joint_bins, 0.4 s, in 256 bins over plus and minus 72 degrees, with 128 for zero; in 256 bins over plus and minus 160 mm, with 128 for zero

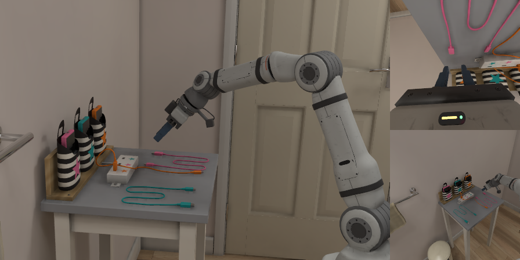R joints 20 21 89 33 38 126, 710 -151 918, 63 13 -76, -23 97 -2, 31. Torso joints 252. Base. Camera 48 1290 1409, 34 -90 -28, -93 -36 3

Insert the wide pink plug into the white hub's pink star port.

129 130 131 132 125 126 71 128 128 128 128
